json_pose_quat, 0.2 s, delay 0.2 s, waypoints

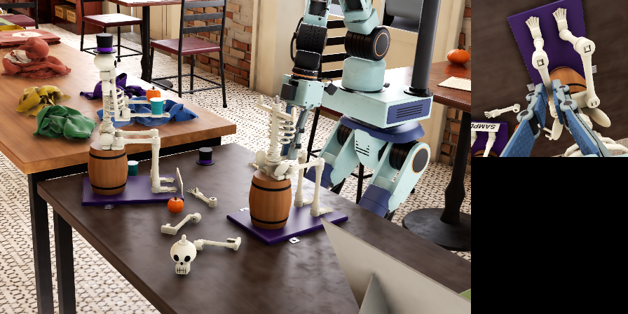R 531 239 175, 18 4 -98, 1 100 4, 12. Base. Camera 1569 1392 741, -56 -75 -36, -81 59 4
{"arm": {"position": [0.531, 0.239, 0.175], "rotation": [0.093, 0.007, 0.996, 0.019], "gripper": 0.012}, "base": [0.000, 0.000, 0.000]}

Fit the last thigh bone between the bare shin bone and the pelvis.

{"arm": {"position": [0.531, 0.239, 0.173], "rotation": [0.092, 0.006, 0.996, 0.018], "gripper": 0.022}}
